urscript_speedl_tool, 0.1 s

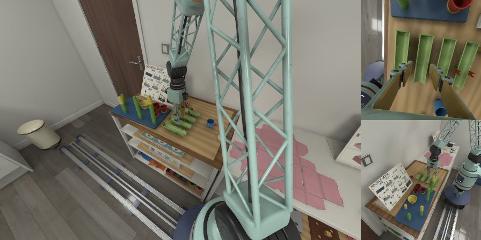R -1 568 626, 6 100 -2, 50 -1 87, 55. Base. Head -20 43. Camera 666, 0 68 73, 100 0 0

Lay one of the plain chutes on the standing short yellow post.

speedl(in_tool([0.004, 0.021, 0.060, 0.08, -0.04, 0.08]), a=5)
rq_move(175)
set_base([0.000, 0.000, 0.00])
set_head([0.00, 0.00])
